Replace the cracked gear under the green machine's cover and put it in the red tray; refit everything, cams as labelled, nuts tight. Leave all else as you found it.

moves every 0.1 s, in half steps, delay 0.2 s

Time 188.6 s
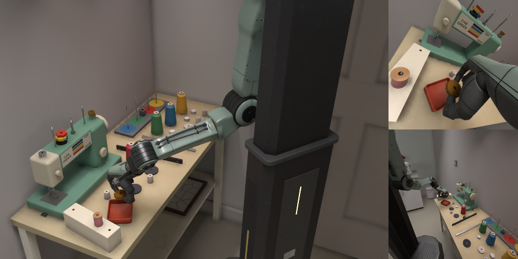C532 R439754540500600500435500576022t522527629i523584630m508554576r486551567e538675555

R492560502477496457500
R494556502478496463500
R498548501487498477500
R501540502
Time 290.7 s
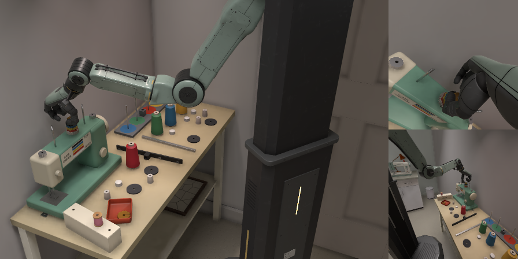C532 R386709588507598516409500542016t525532627i523582630m508552590r486548580e497663563

hold
hold
hold
hold
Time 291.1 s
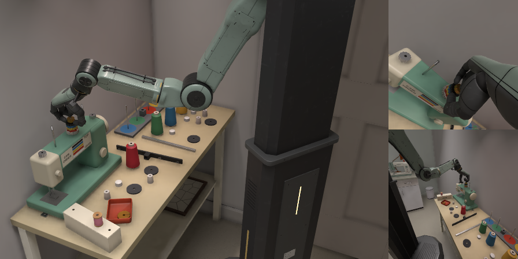C532 R392709585507598516409500542017t523531629i523582630m508552590r486548580e502666562

R503498497
R506498500
R512500507
R512502513
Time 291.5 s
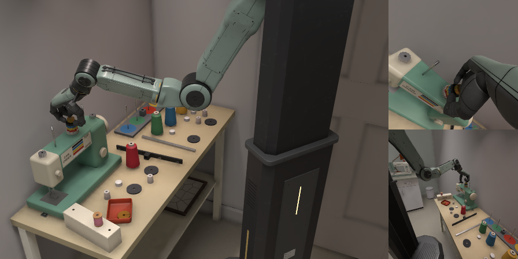C532 R392709585507598516409500542018t523531629i523582630m508552590r486548580e502666562

R509502522
R505502530
R498500534
R495502526
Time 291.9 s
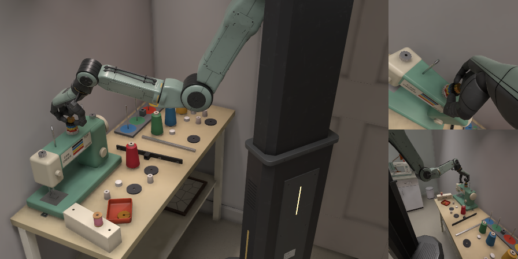C532 R392709586507598516409500541018t522531629i523583630m508552590r486548580e503666562

R495500510i500498500
Ri500499500
R496500495
Ri500501500
